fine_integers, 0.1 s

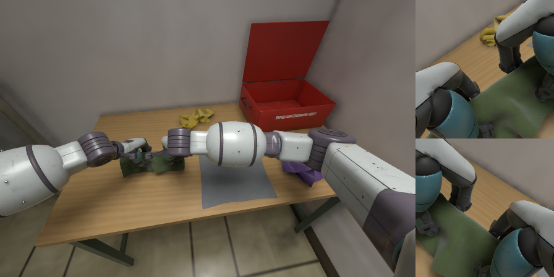R 674 55 846, 2 12 -99, 99 12 4, 16, tips 24 41 152, 30 80 154, 6 75 152. L 686 161 844, -1 -12 -99, -96 28 -2, 11, tips 23 -46 150, 30 -78 153, 6 -76 152. Base. Head -12 45. Camera 206 -17 1422, 69 -15 -71, -21 -98 0
67423,5527,84610,-20404,-22965,-1621,1584,2439,4113,15169,2961,7996,15416,646,7478,15218,68603,16130,84446,18297,-24524,1302,1130,2312,-4564,15033,2956,-7848,15321,590,-7618,15187,0,0,0,-2114,7861

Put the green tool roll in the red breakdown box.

67421,5527,84910,-20360,-22997,-1607,104,2417,6065,14489,2905,6422,14934,660,7113,15074,68633,16219,84722,18273,-24543,1324,0,2340,-5981,14518,2944,-6564,14954,590,-7318,15187,2,-1,-1,-2124,7857
